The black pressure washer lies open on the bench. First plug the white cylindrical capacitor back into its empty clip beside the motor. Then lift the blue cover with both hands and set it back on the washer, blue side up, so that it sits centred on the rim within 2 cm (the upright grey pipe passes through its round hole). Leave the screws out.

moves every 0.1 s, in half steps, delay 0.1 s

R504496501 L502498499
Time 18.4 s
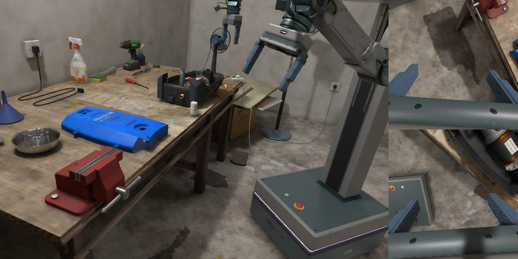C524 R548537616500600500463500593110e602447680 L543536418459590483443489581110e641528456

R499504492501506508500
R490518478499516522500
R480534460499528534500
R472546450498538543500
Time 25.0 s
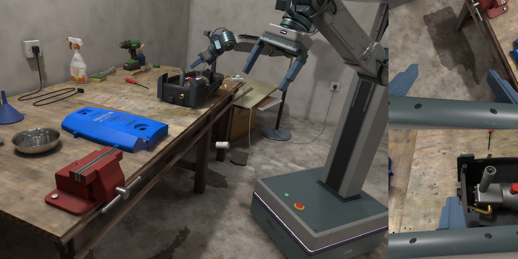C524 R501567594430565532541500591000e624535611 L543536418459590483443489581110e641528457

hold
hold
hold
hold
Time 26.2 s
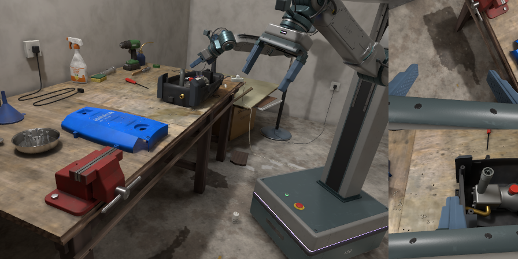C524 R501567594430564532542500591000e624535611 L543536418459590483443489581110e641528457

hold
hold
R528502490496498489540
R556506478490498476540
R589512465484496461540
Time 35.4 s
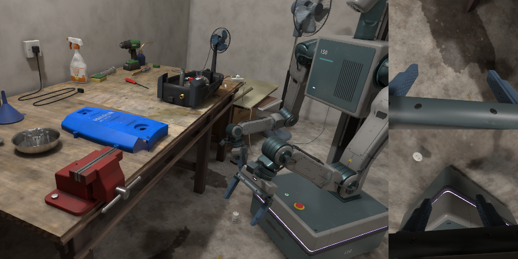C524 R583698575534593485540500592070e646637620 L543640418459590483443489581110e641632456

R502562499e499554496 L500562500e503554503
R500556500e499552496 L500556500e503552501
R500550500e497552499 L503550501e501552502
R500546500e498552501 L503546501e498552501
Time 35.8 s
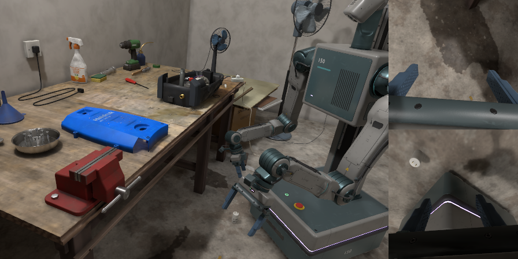C524 R583709575534593485540500592070e646646619 L543650418459590483443489581110e641641457

R500538500e498552505 L502538499e495550498
R500522500e498536505 L500522500e495534498
hold
hold
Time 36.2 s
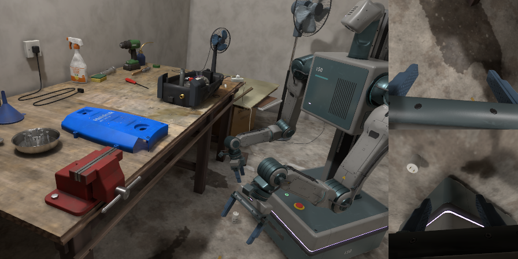C524 R583715575534593485540500592070e646653620 L543657418459590483443489581110e640648456

hold
hold
R499512496494512496494
R495526491488528491500
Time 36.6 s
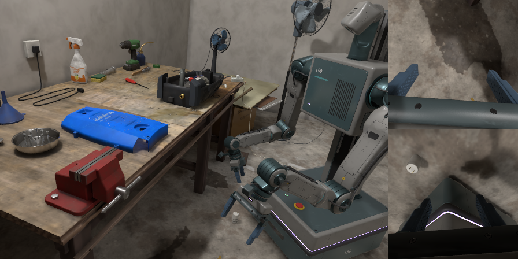C524 R583715575534593484541500591070e646653620 L543656418459590483443489581110e640648457

R491542486482546485500
R487552481477558483500
R483556481474564481500 L502498499
R480558479473566482500
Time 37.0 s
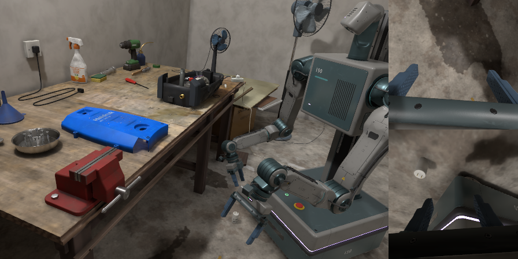C524 R581724572535586462567505574064e643652624 L543657418459590483443489581110e640648457

R478558480473566482500
R478558480473566482500
R476560481474568481500
R478564478474566481500
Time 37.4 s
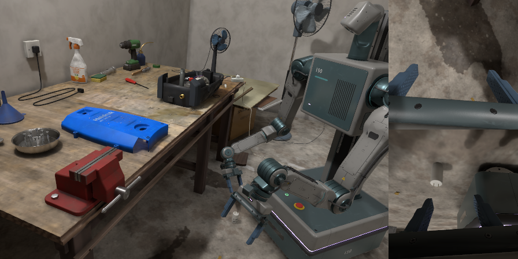C524 R577734569524574437591505541064e641651624 L543656418459590483443489581110e641648456

R484576461480554484500
R492584446483540489500
R499578437492524494500
R502562446497512497500
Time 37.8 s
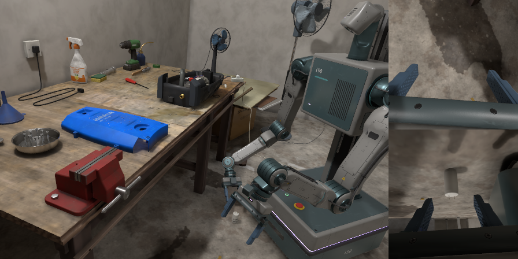C524 R575748561511564424599500514064e637655615 L543657418459590483443489581110e641648456

R503536465
hold
hold
hold
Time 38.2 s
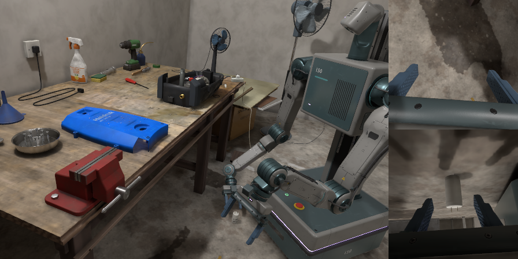C524 R575753556510564424599500513064e635656610 L543657418459590483443489581110e641648457

hold
hold
R500500500
R498500501
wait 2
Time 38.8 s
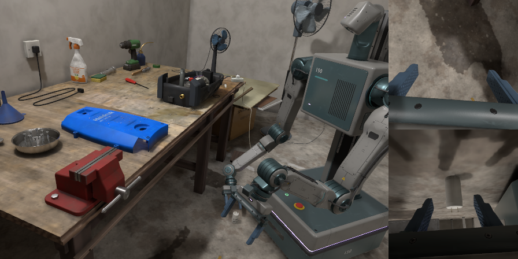C524 R575753556510564424599500513064e635656609 L543657418459590483443489581110e641648457

R501498502
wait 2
R503512484500500500486
R505526466
R506536451
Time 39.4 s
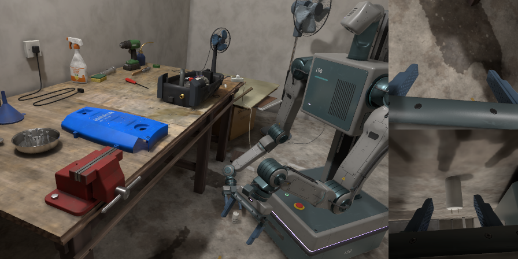C524 R575756554510564424599500513064e634657607 L543657418459590483443489581110e641648456

R506538451
R507530459
R505522473
R504510486
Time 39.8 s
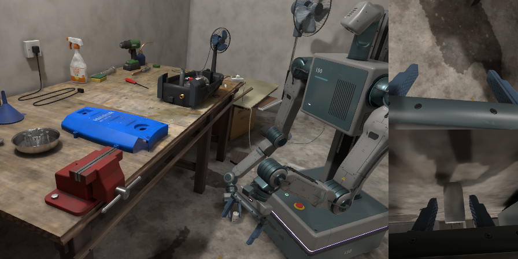C524 R577761547510564424599500513050e629658600 L543657418459590483443489581110e641648457

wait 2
R500498500500500500460
R500498500500500500460
R500498500500500500460
hold
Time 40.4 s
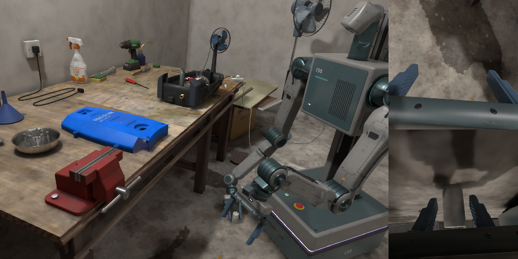C524 R577762546510564424599500513040e629658599 L543657418459590483443489581110e641648457

R500498500501500502469
hold
hold
hold
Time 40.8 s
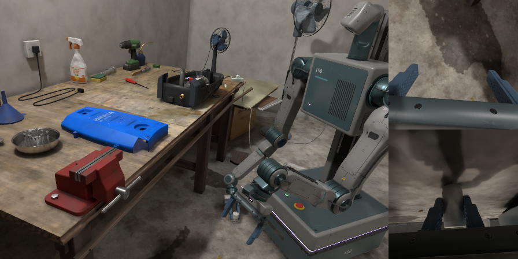C524 R577762546510565424599500513030e629658599 L543657418459590483443489581110e641648456

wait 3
R500488506506504498500
R500478519518506496500
R502468542539514491500
R502466567559520486500
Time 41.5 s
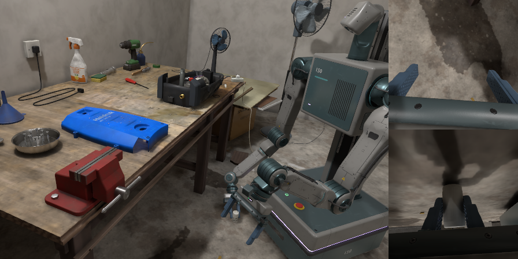C524 R577760549509571431599496509030e636658602 L543657418459590483443489581110e641648457

R501472587572528481500
R499480594576530482500
R500488596578532481500
R501494593579530483500
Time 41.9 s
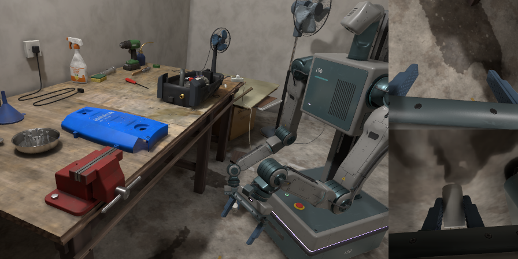C524 R577756565510593466598486489030e645657606 L543657418459590483443489581110e641648456

R503502586581530482500
R504510577580530480500
R504516566580530480500
R505520562579530479500
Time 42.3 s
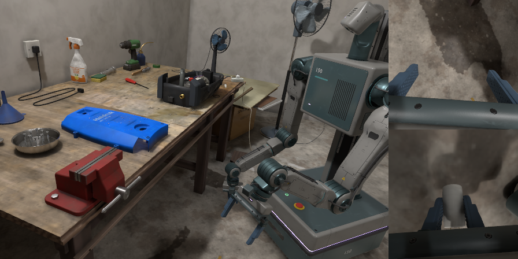C524 R577757579518598509592486464030e642658599 L543657418459590483443489581110e641648457

R505522557579528479500
R504524554577528479500
R503524539560520485500
R500524525541514490500
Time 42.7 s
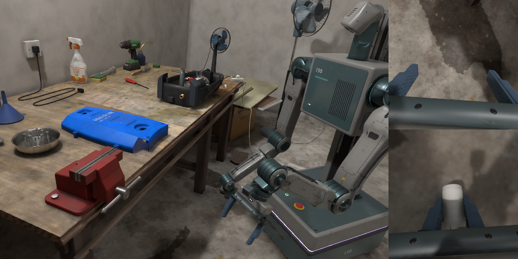C524 R578762588533582546584497445030e625658585 L543657418459590483443489581110e641648457

R502522512521508493500
R500518506511504496500
hold
hold
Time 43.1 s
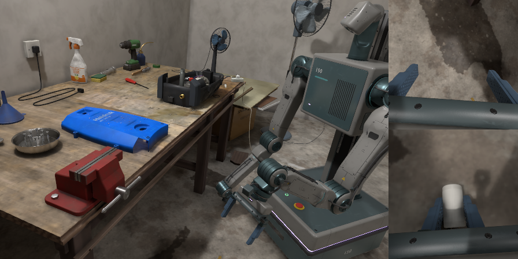C524 R578765590537576553582500442030e615656580 L543656418459590484443489581110e641648457

hold
hold
hold
R501506502
R501508502500500500514
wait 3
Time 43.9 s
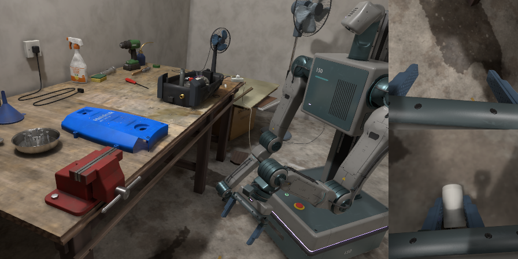C524 R578765590537576553582500443032e615656580 L543657418459590484443489581110e641648456

R503502501
hold
R499496498498500501500
R500496500486500509500
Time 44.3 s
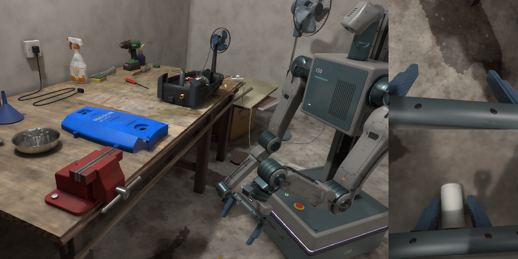C524 R578766590537576553582500442044e614656580 L543657418459590483443489581110e640648456

R500494500473502520500
R503492501456502532500
R500492500444500541500
R500494500436500546500
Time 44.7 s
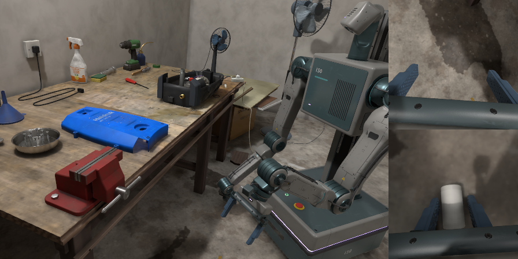C524 R578766590527588538581500442044e632659592 L543656418459590484443489581110e641648457

R499496498431498550500
R499496496429500550500
R499496496429500550500
R499498498434500547500
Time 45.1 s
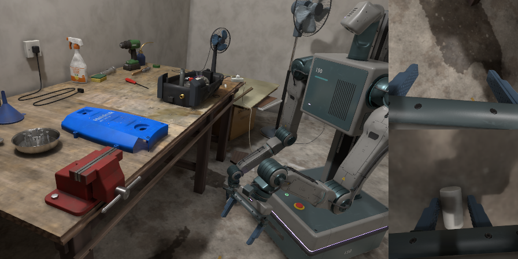C524 R578765590500600499582500442044e649655612 L543657418459590484443489581110e641648456

R500498500441500542500
R498498501447500537500
R497500503452502534500
R498500505460502531500
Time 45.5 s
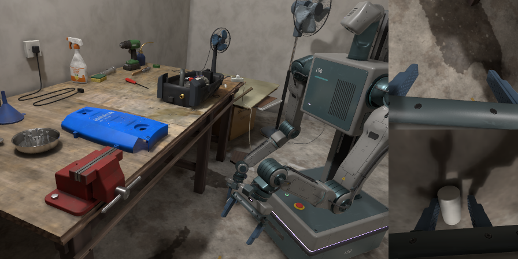C524 R578765589477591465582499443044e654652621 L543657418459590483443489581110e641648456

R497502503466502525500
R496500501475502519500
R496500501484502514500
hold
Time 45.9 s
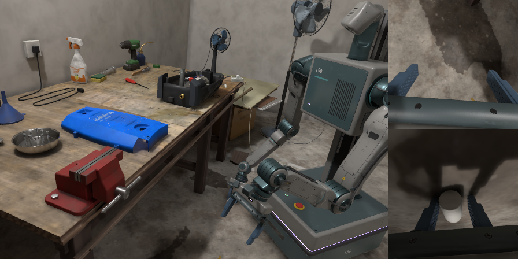C524 R577766590464578449582499442044e652651622 L543657418459590483443489581110e641648457

hold
hold
hold
R498494501
R499492503500500500460
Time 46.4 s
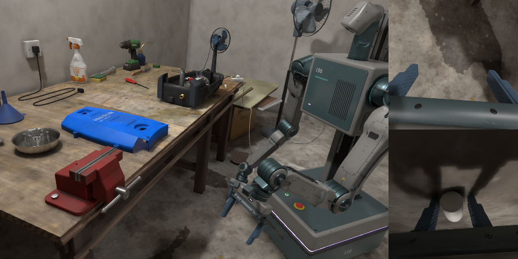C524 R577766590462576448581500442044e652651622 L543657418459590483443489581110e641648457

R499492503500500500460
R501496502500500500460
hold
R500498500500500500466
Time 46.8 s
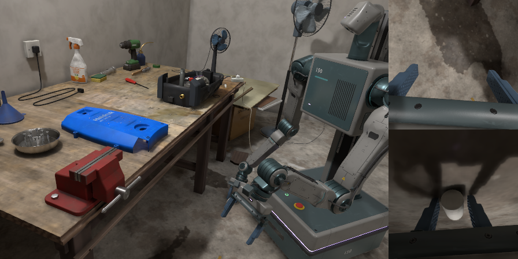C524 R577765590462576448581500442031e652651623 L543657418459590483443489581110e641648456

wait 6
R500496500 L500496500
R500492500 L500492500
R500484500e500486500 L500484500e500486500
R500476500e497478499 L502476499e500476500
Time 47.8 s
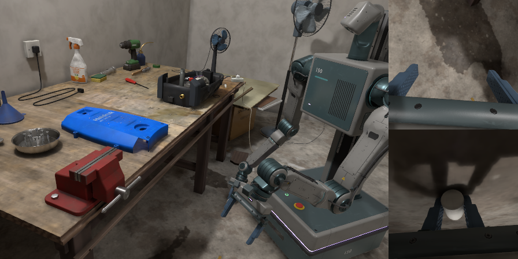C524 R577765590463577448581500442030e653651623 L543656418459590483443489581110e640648456

R498466501e495468498 L502466499e502466499
R500460500e497462499 L502462499e502462499
R500452500e500454500 L502454499e500454500
R500446500e501450502 L502446499e500450500
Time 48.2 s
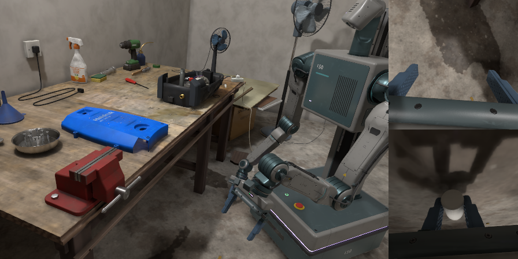C524 R577759590463576448581500442030e652644623 L543651418459590483443489581110e640641456

R500438500e504446505 L502438499e497446499
R500434500e507444508 L500434500e496446499
R500436500e506444506 L500438500e496446499
R500442500e501448502 L501444502e498448501
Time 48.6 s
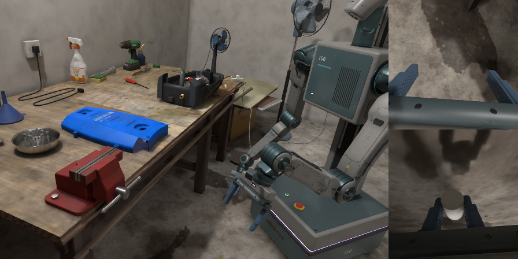C524 R577749590463577448581500442030e653635624 L543640418459590483443489581110e640632456

R500444500e500448500 L503444501e498448501
R500444500e500448500 L502444499e500448500
R500444500e500448500 L502444499e499448498
R502448499e497450499 L500448500e500448500
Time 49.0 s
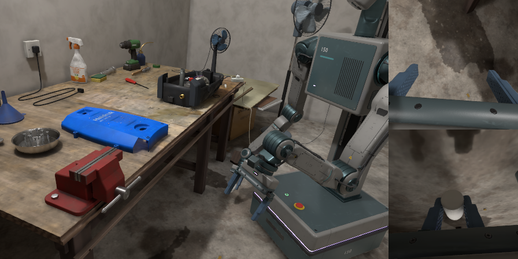C524 R577740590463576448581500442030e654625624 L543631418459590483443489581110e640623456

R502448499e499448498 L500448500e500448500
R502448499e497450499 L500448500e500448500
R500444500e500448500 L502446499e500448500
R500446500e498448501 L502446499e500448500
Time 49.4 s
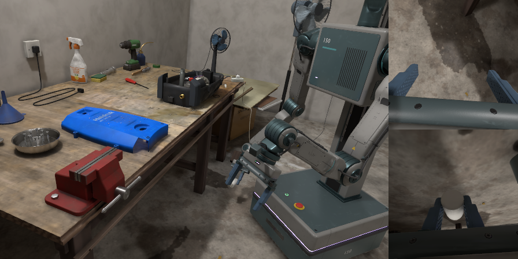C524 R577731590463576448581500442030e654617624 L543622418459590483443489581110e640614456

R500446500e497448499 L502448499e500448500
R500446500e500448500 L502446499e500448500
R500444500e500448500 L502446499e500448500
R500446500e500448500 L502446499e500448500
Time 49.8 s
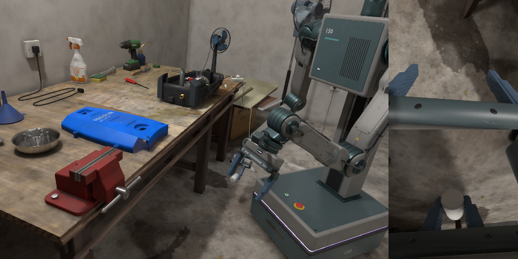C524 R577722590463576448581500442030e654607624 L543613418459590483443489581110e640605456

R500448500e497448499 L502446499e500448500
R500444500e500448500 L502444499e498448501
R500444500e500448500 L502444499e498448501
R500444500e500448500 L502446499e500448500
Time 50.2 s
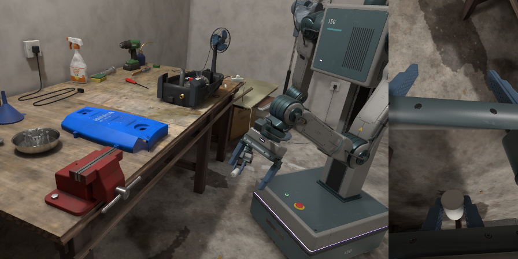C524 R577713590463576448581500442030e654598624 L543604418459590483443489581110e640596456

R502448499e497450499 L502448499e500448500
R502446499e500448500 L500446500e500448500
R502446499e499448498 L500446500e498448501
R500444500e500448500 L503444501e498446501
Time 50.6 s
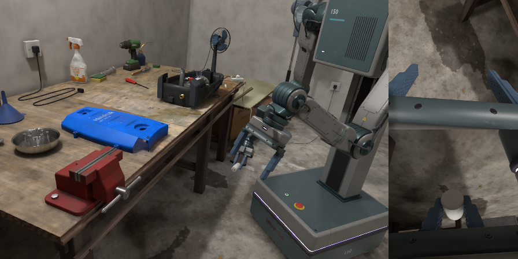C524 R577704590463576448581500442030e654589624 L543595418459590483443489581110e640587456

R500446500e497448499 L503446501e500448500
R500446500e497448499 L502446499e500448500
R500446500e500448500 L502446499e500448500
R500444500e500448500 L502446499e499448498
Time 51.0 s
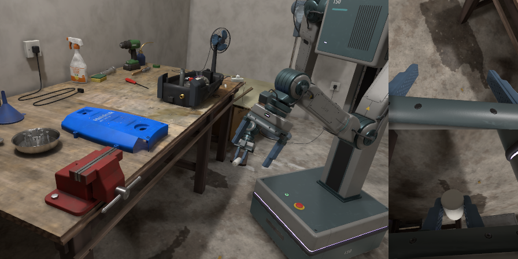C524 R577695590463576448581500442030e653580624 L543586418459590483443489581110e640578456

R500446500e500448500 L502446499e500448500
R502444499e500448500 L502444499e498448501
R502446499e499448498 L502446499e500448500
R502444499e500448500 L502444499e500446500
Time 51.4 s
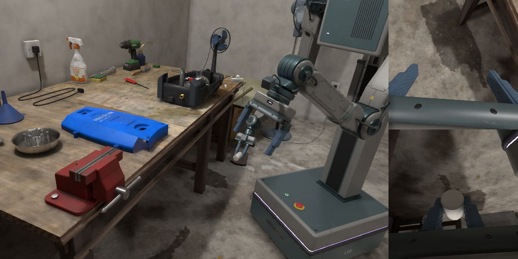C524 R577686590463576448581500442030e654571624 L543577418459590483443489581110e640569456

R500446500e497448499 L502446499e500448500
R500446500e497448499 L502448499e500448500
R500444500e500448500 L502446499e498448501
R502444499e500448500 L502446499e498448501
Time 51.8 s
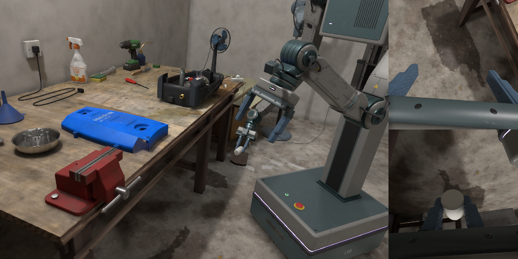C524 R577677590463576448581500442030e653562624 L543568418459590483443489581110e640559456

R502448499e497450499 L502448499e500448500
R502456499e492452494 L502454499e503450501
R500464500e488458491 L503464501e503456503
R500472500e492468494 L503472501e503466501
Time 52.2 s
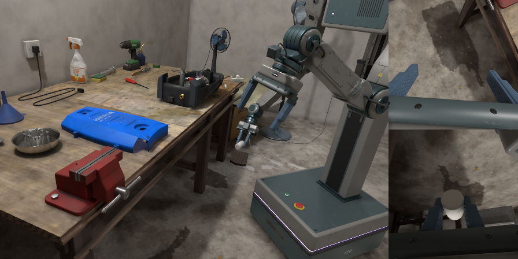C524 R577668590463576447581500442030e653554623 L543559418459590483443489581110e640551456

R500480500e495480498 L502480499e501478502
hold
L502492499
hold
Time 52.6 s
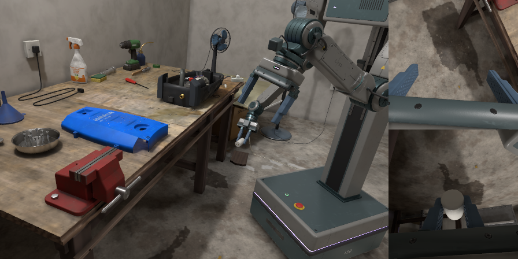C524 R577666590463576448581500442030e652551623 L543557418459590483443489581110e641548456

hold
R498472505511490502500
R493446511524480507500
R489416517536470511500
R486398520545464514500
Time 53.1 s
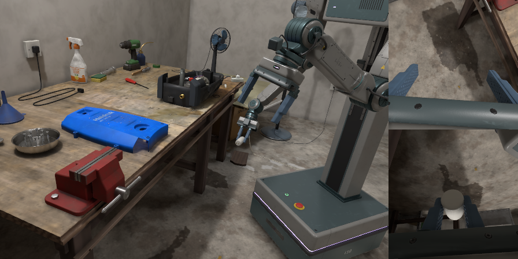C524 R576661591465580451585506448030e657548628 L543557418459590483443489581110e641548457

R481384526550458516500
R478376527555456517500 L502498499
R475372530557456516500
R475370530557456518500
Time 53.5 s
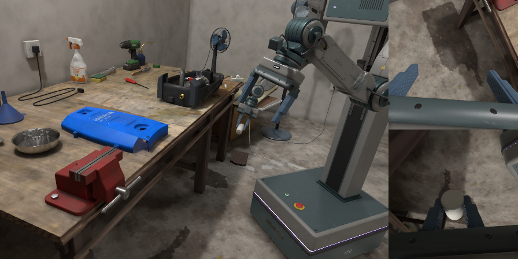C524 R573641595467589468594525475030e663541638 L543557418459590483443489581110e641548457

R475370530557454518500
R473368531559454517500
R468370535558454516500
R463372539558454516500
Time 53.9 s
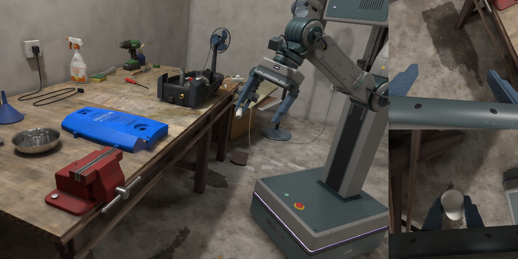C524 R568619600464593491592537513030e663536646 L543557418459590483443489581110e641548457

R455378547557454516500
R446382553557454516500
R438388560555456517500
R433394564554458515500
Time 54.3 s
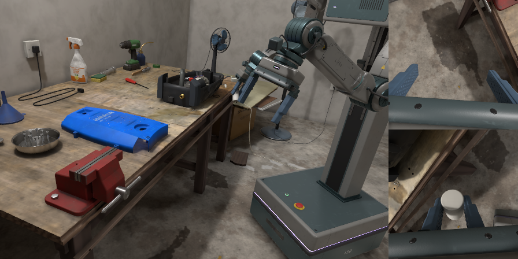C524 R560598609455589511580535549030e656529655 L543557418459590483443489581110e641548457

R426402568552460516500
R423406571550460514500
R418414575545462514500
R417420578543466513500
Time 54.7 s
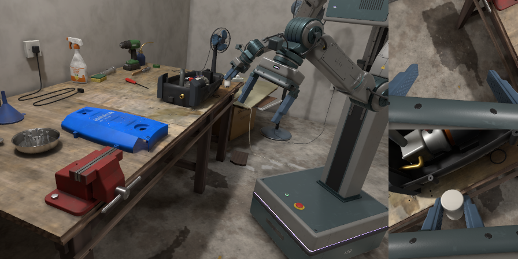C524 R547582621443579524561522576030e643516668 L543557418459590483443489581110e641548457

R414430581538470512500
R413438584533474510500
R410450587526480508500
R408460587519486506500
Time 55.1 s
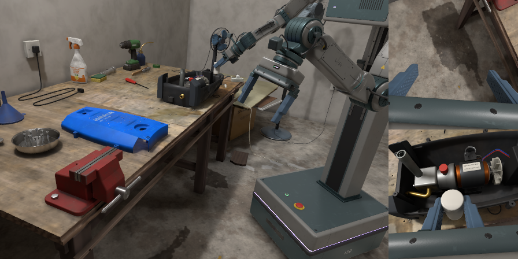C524 R532570635433569529545507589030e626496679 L543557418459590483443489581110e641548456

R408472589512490504500
R409482591508494504500
R410492593
R411504591
